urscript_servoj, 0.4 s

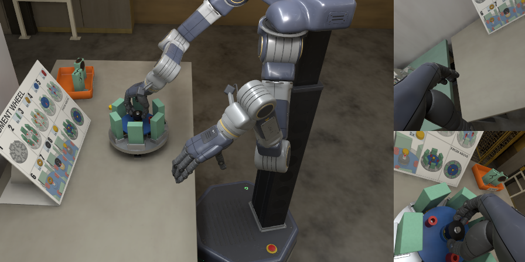R joints 3 45 -72 88 7 -114 104, 456 -20 131, 0 0 -100, 73 -68 0, 33, tips 16 22 124, 24 71 126, 6 71 126, -10 43 56, -22 42 51. L joints 75 32 -21 120 46 -116 -22, 341 420 274, 0 0 -100, -100 0 0, 96, tips 15 12 123, 21 -106 124, 4 -106 125, -13 -107 122, -28 -104 102. Torso joints 661. Base. Camera 527 1099 987, -19 -74 -64, -98 22 4
servoj([0.0450, 0.7879, -1.2532, 1.5373, 0.1181, -1.9933, 1.8199]) # right
rq_move(166) # right
set_thumb([0.016, 0.022, 0.124]) # right
set_index([0.024, 0.071, 0.126]) # right
set_middle([0.006, 0.071, 0.126]) # right
set_ring([-0.010, 0.043, 0.056]) # right
set_little([-0.022, 0.042, 0.051]) # right
servoj([1.3107, 0.5555, -0.3605, 2.0893, 0.8038, -2.0165, -0.3801]) # left
rq_move(0) # left
set_thumb([0.015, 0.012, 0.123]) # left
set_index([0.021, -0.106, 0.124]) # left
set_middle([0.004, -0.106, 0.125]) # left
set_ring([-0.013, -0.107, 0.122]) # left
set_little([-0.028, -0.104, 0.102]) # left
set_torso([0.661])
set_base([0.000, 0.000, 0.0000])

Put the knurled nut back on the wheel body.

servoj([0.3375, 0.8000, -1.4840, 1.7432, 0.1680, -1.6693, 1.4076]) # right
rq_move(134) # right
set_thumb([0.015, 0.016, 0.124]) # right
set_index([0.024, 0.077, 0.126]) # right
set_middle([0.006, 0.077, 0.126]) # right
set_ring([-0.010, 0.041, 0.060]) # right
set_little([-0.022, 0.040, 0.055]) # right
servoj([1.3097, 0.5559, -0.3611, 2.0898, 0.8031, -2.0165, -0.3788]) # left
set_base([0.000, 0.000, -0.0001])
